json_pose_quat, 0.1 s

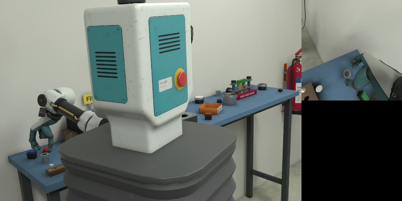R 589 -161 60, 0 0 -100, 97 26 0, 41, tips 15 19 125, 24 75 125, 6 75 125, -10 40 66, -22 39 60. Base. Camera -483 611 535, 57 -79 -24, -82 -57 -6
{"arm": {"position": [0.589, -0.161, 0.060], "rotation": [0.002, -0.609, -0.793, 0.000], "gripper": 0.041, "thumb": [0.015, 0.019, 0.125], "index": [0.024, 0.075, 0.125], "middle": [0.006, 0.075, 0.125], "ring": [-0.010, 0.040, 0.066], "little": [-0.022, 0.039, 0.060]}, "base": [0.000, 0.000, 0.000]}

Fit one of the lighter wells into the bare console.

{"arm": {"position": [0.588, -0.161, 0.055], "index": [0.024, 0.075, 0.126]}}
